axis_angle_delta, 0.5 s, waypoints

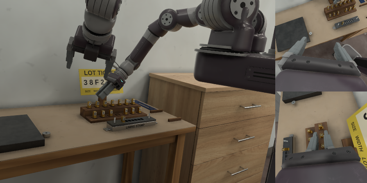R 624 -52 878, 30 66 -69, 91 -41 0, 22. L 393 297 1056, 53 -43 -73, -76 -63 -19, 94. Base. Camera -80 825 1147, 49 -85 -21, -85 -52 10

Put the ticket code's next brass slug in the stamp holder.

right position: 0.2 0.4 -2.8
left position: 0.0 0.0 0.0; rotation: 0.99 0.02 -0.12 0.1
base: 0.0 0.0 0.0
